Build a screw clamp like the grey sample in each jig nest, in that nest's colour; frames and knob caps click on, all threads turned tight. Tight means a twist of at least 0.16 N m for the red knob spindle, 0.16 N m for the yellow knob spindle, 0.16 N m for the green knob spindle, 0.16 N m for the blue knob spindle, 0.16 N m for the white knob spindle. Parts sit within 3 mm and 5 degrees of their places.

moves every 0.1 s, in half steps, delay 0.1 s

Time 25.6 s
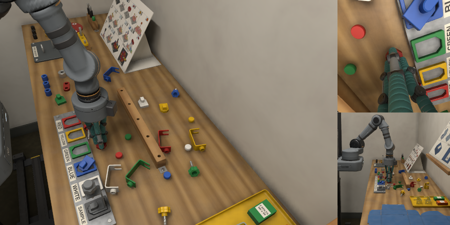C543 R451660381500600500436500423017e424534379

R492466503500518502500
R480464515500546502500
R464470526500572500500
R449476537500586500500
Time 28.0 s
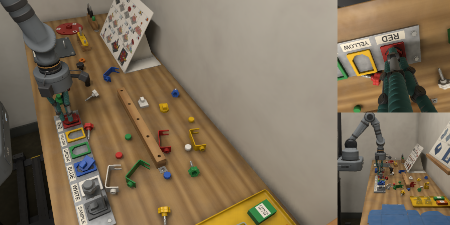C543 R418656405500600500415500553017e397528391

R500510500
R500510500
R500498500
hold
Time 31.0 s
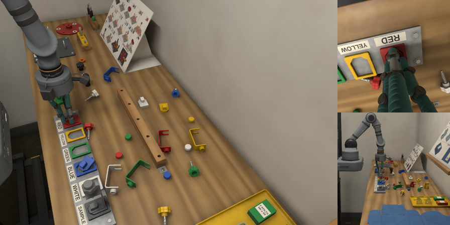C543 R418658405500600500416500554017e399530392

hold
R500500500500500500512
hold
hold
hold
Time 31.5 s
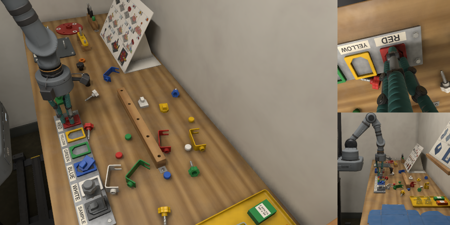C543 R418658405500600500416500554024e399530392

hold
hold
R500494500
R500474500
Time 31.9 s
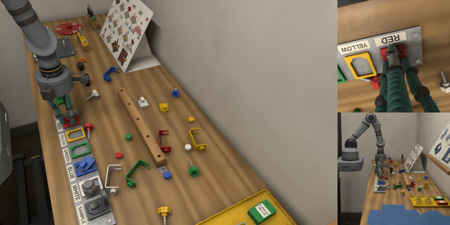C543 R418658405500600500416500554029e399529392

R509456503500492500500
R534452509500470500500
R563462516500452500521
R587478524500444500500
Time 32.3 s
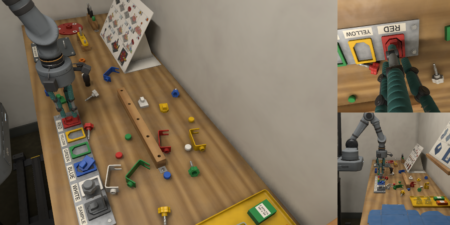C543 R424648406500600501407500536030e397525390

R602490530500440500500
R606498532500442500500
R606500530500446500500
R606500530500448500500
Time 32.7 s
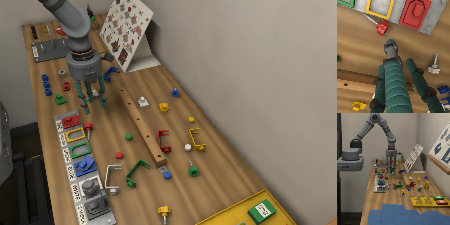C543 R444647412499600500400499499050e408528393

R608500529502450498500
R608500531502454498500
R606500530502456498500
R606502530502458500500
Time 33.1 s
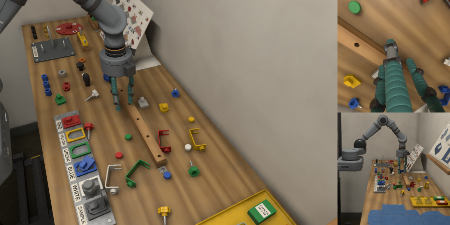C543 R467647418500600499407499463050e426534398

R606504530502462500500
R606506532502466498500
R604506530502470498500
R592510528504478499500
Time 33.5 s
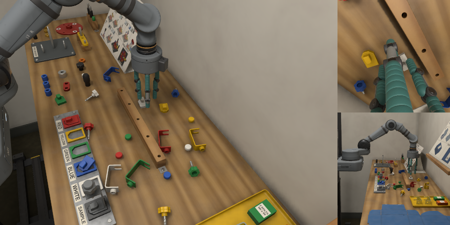C543 R490648425499600499421499439050e443543401

R572514521504488497500
R543520513
R517518507502502498500
hold
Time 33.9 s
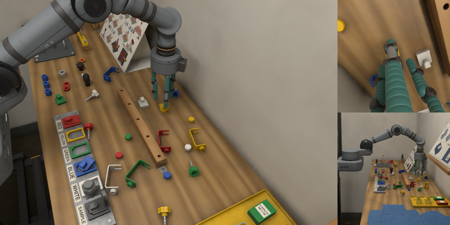C543 R503652428500600499426499433050e456553402

R502502500
hold
hold
R500510502
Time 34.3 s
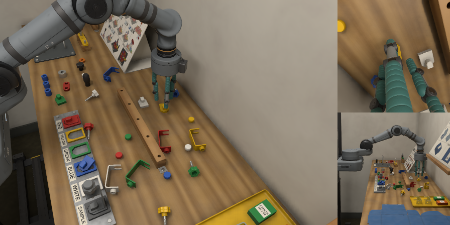C543 R504652428500600500425500434050e456554402

R502522500500502500479
R502536500
R500542500
R500530500
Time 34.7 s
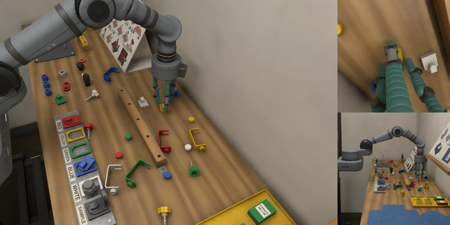C543 R504658428500600500425500434040e457557403

R500514500500500500464
hold
hold
hold
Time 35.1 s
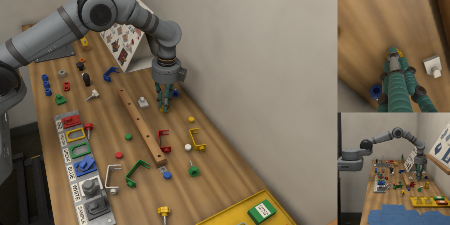C543 R504661429500600500425500434018e458559404

hold
R500500500
hold
hold
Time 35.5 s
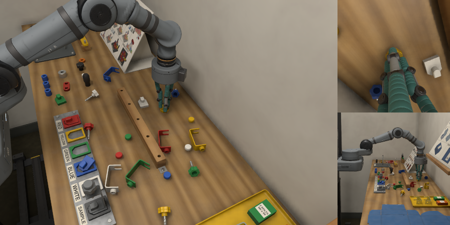C543 R504661429500600500425500434017e458559404

R500498500
R500480500e494494499
R495460497500504500500e485482496
R471454486500524500500
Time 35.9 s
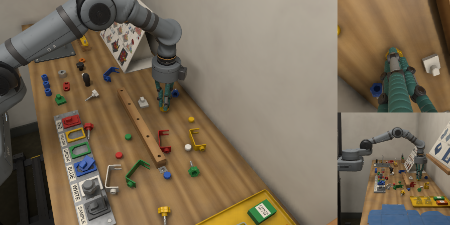C543 R504658428500600500424500434017e458558403

R445458472500546500500
R421472462500558500500
R408484454498562500500
R403492451498558502500
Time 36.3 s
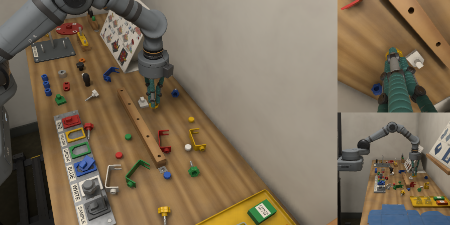C543 R488650421501600501405501469017e442544399

R403494449498556502500
R403494449498552502500
R401496449496550503500
R401496451496548503500
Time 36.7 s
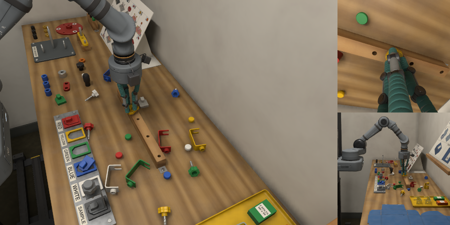C543 R467649410501600501400501509017e426535393

R401498451498546502500
R401498449498542502500
R400498447498540502500
R401500449498536502500
